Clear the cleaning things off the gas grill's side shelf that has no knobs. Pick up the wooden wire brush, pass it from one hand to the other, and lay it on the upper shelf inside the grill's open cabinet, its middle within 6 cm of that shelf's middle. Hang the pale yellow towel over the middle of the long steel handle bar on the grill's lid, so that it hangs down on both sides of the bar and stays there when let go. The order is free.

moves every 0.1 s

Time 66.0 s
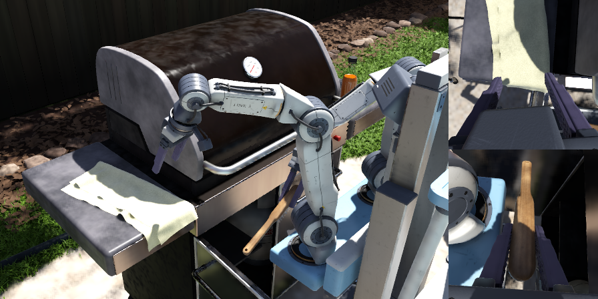C531 R545716522458583462432500573030e634625555 L460660493466590526561500579060e550625489

R500526500e501527500 L500526500e499527500
R500527500e500527500 L500527500e500527500
R500526500e501527500 L500527500e499527500
R500527500e500527500 L500527500e500527500
R501526500e501527500 L501527500e500527500
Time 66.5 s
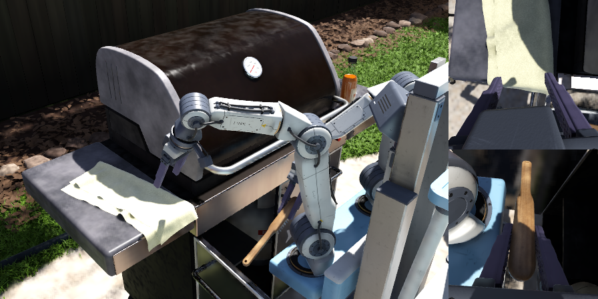C531 R545727522459583462432500573030e634636555 L460670493466590526561500579060e550637489

R500526500e501527500 L500526500e499527500
R500523500e502527500 L500524500e498527500
R500520500e504527501 L500520500e497527499
R500515500e504522501 L500516500e498522500
R500511500e502515500 L500512500e498515500
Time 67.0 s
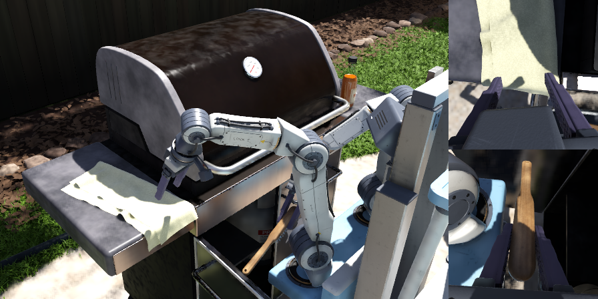C531 R545737522458583462432500573030e635647555 L460680493466590526561500579060e549648489

R500506500e501508500 Le499508500
hold
hold
L501501500
hold
hold
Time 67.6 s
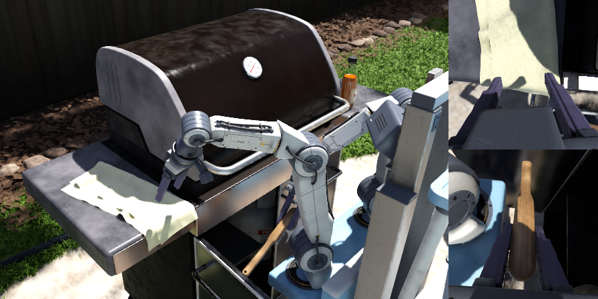C531 R545738522458583462432500573030e635649555 L460682493466590526561500579060e549650489

hold
R497511501501504499500
R492523502502508497500
R487538504503514496500
R483546505503518495500
R482550506503522496500
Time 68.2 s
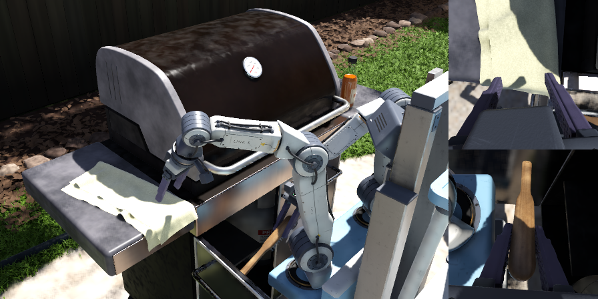C531 R542748523458585470442500582030e626649554 L460682493466590526561500579060e549650489

R481549506502523497500
R482544506501524499500
R482540507500524500500
R482537507499524502500
R482535507499523503500
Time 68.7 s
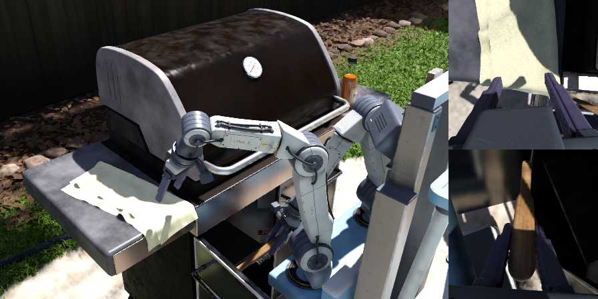C531 R534767526452587486473501596030e606652547 L460682493466590526561500579060e549650489

R480532507499522505500
R477531508500522507500
R473531510501521509500
R469531512502521511500
R464530515504519513500
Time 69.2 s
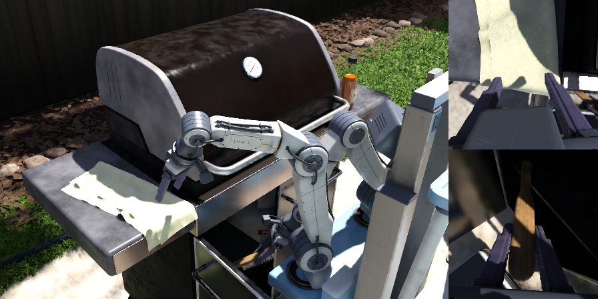C531 R524781530442581503505499600030e588661538 L460682493466590526561500579060e549650489

R461528519505519514500
R459525524505519513500
R459521527504520512500
R459517530502521511500
R461514531501522510500
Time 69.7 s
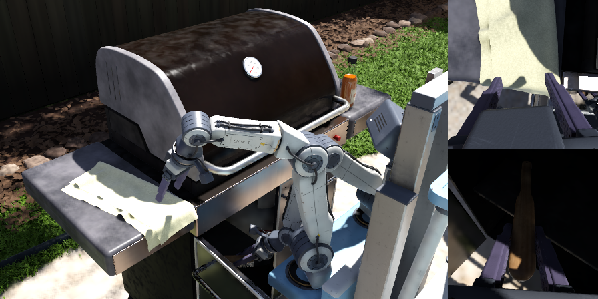C531 R507791539433569526533497594030e571677531 L460682493466590526561500579060e549650489

R462511534501522510500
R464510535502521510500
R464510537504521510500
R465511538505521509500
R466512538507521509500
